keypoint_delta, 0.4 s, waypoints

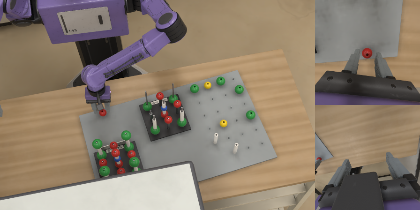R -663 1453 744, 0 100 0, -99 0 -12, 94. L -294 1685 876, 0 99 -14, -100 0 -4, 40. Base. Camera 2542, -4 88 47, 100 4 0

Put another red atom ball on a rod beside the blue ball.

R500500500 L500532501501500500501500500 B500500500
